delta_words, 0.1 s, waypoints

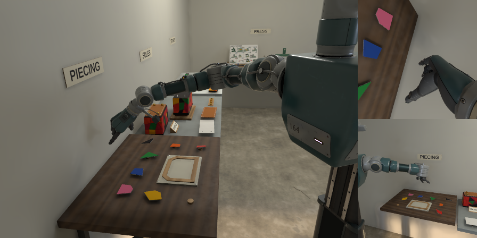R -276 460 1002, -32 77 55, -68 22 -70, 72, tips 15 -12 123, 16 106 124, 6 43 75, -10 40 66, -21 39 60. Base. Camera 1446, -2 36 93, 100 4 0

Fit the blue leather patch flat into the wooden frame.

R right 30 down 50 near 10 tipnear 9 ccw 8 tipright 14 close 1t500500500i501500500m500500501r500500500l500499500 B500500500
